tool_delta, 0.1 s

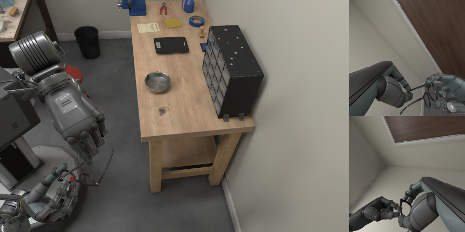R -225 596 274, 59 -64 49, 49 -19 -85, 39, tips 18 25 148, 28 82 149, 7 83 149, -12 51 66, -26 50 61. L -170 545 306, 19 96 -18, -60 26 75, 0, tips 18 -45 148, 20 -65 150, 8 -52 79, -12 -49 70, -26 -48 64. Camera 1094, 4 78 62, 100 -6 0

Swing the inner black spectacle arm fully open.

R500500500500500500485t501511498i499495499m501495498r500500500l501500500 L508501482505490501500t500495499i501506497m500500500r500500500l500500500
